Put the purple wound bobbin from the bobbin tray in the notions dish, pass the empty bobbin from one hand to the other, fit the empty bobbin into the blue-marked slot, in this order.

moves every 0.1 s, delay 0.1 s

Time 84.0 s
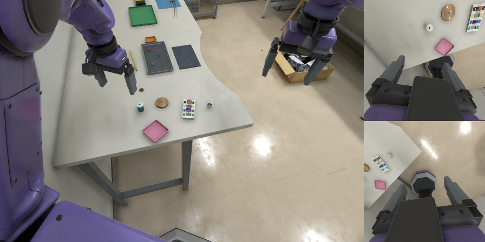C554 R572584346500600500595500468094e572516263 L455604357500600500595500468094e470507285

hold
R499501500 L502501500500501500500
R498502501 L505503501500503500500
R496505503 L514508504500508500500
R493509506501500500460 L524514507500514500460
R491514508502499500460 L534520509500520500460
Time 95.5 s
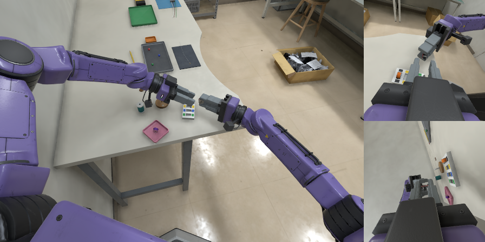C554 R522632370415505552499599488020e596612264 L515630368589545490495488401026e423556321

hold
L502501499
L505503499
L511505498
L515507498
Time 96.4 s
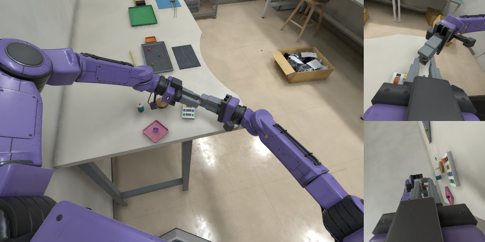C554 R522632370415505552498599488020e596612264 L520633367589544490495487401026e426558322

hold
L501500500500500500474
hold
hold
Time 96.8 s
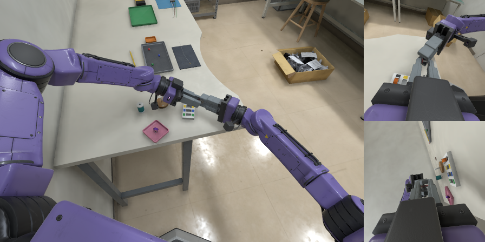C554 R522632370415505552498599488020e596612264 L520633367589544490495488401018e426559322

hold
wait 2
R499500500500499500517
hold
hold
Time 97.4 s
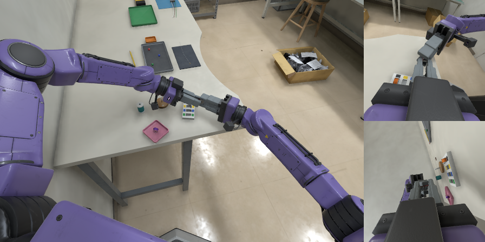C554 R522632370415505552498599488021e596612264 L520633367589544490495487401011e427559322

R500499500500500500500
R501499499
R504499497
R510499494 L499501499501500503500
R519499489 L499502499501500507500
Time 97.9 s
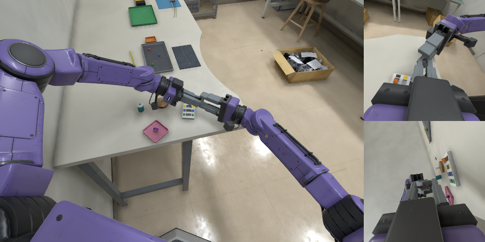C554 R522631369414505551498599488037e596611264 L521633367589544490495487401011e427559322

R530499486 L498503500502501514500
R539499485 L496505501503502520500
R544499486 L494506503504502524500
R543499488 L491507504505502526500e539460496
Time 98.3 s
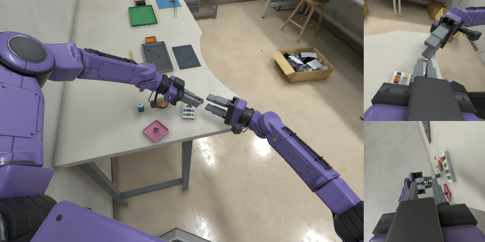C554 R528631366415505552499599488037e602611260 L520634367585551490496488401011e430554322

R533499491 L489506505505502527500
R521499495 L488506505505502528500
L488505506505502528500
L488505506505502528500
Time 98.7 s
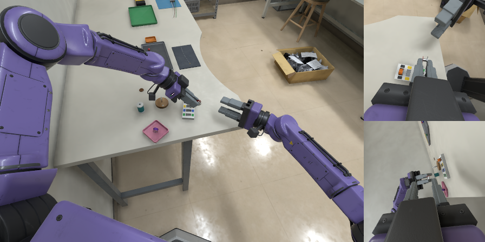C554 R540631363414505552498599488037e608610255 L517636368566574491496492400011e441543321

L488505506505502528500
R501500500 L488504506505502528500
L488505505504502528500
L488506505505502528500
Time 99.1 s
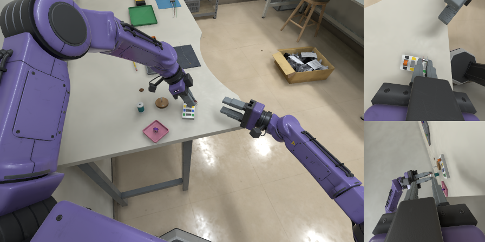C554 R541631363414505551498599488037e608610255 L514638370546589494496495400011e456535317

L489510504504502528500
L490515503504502527500
L493517502504502523500
L496515502503502516500
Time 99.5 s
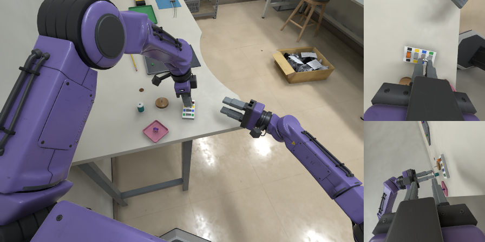C554 R541631363414505552498599488037e608610255 L510641371515599497494498400011e472535313

L498510501502501510500
hold
hold
hold
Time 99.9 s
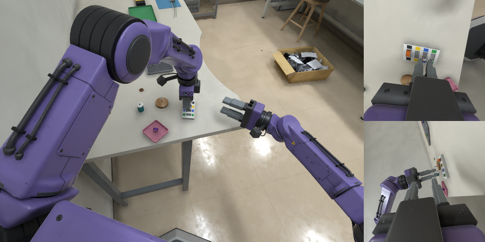C554 R541631363414505552498599488037e608610255 L509644372501600500493500400011e479539312

hold
L500502499
L500503499
L500507500
L500510500
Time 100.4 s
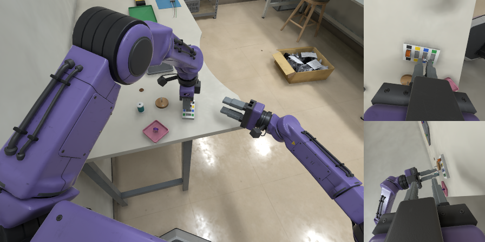C554 R541631363414505551498599488037e608610255 L509645372500600500493500400011e480539312

L500513500
L500514500
L500512500
L500509500
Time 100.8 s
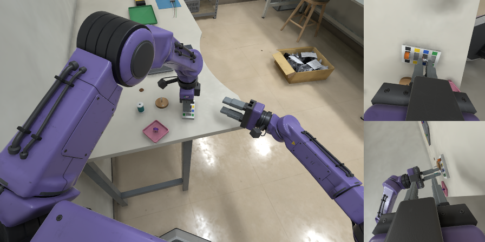C554 R541631363414505551498599488037e608610255 L509648372500600500493500400011e480541312

hold
hold
hold
hold
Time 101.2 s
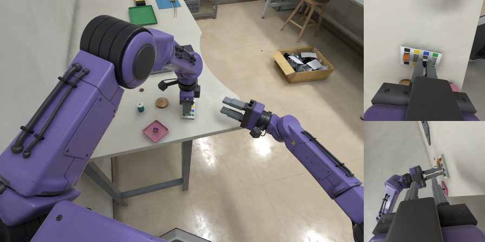C554 R541631363414505551498599488037e608610255 L509650372500600500493500400011e481542313

L500502500500500500511
hold
hold
hold
L499497499
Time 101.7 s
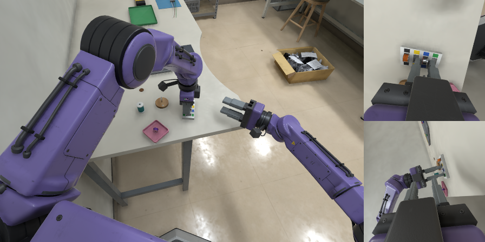C554 R541631363414505551498599488037e608610255 L509650372500600500493500400022e481543313

L499494499
L500484500
L500471500
L500458500
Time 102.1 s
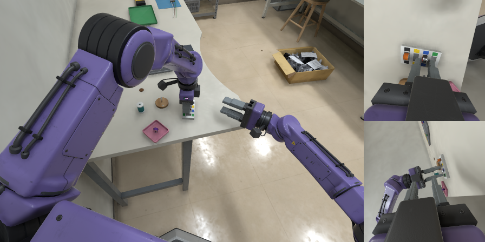C554 R541631363414505551498599488037e608610255 L509648372500600500493500400022e480542313

L500451499
L500454499e496475487
L500464500
L500478500
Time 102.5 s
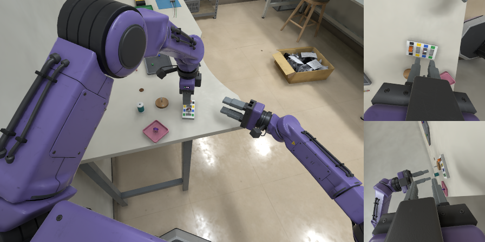C554 R541631363414505551498599488037e608610255 L509635372500600500493500400022e479534309

L500488500
L500495500
hold
hold
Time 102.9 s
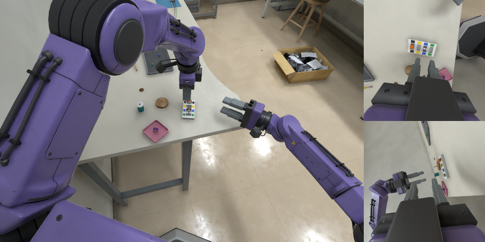C554 R541631363414505551498599488037e608610255 L509630372500600500493500400022e478531307

hold
hold
hold
hold
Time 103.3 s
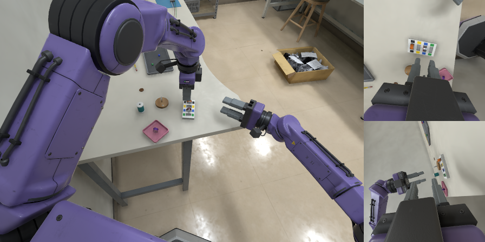C554 R541631363414505551498599488037e608610255 L509630372500600500493500400022e478531307

hold
hold
hold
hold
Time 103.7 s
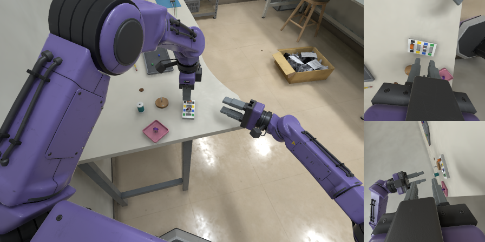C554 R541631363414505551498599488037e608610255 L509630372500600500493500400022e478531307

done
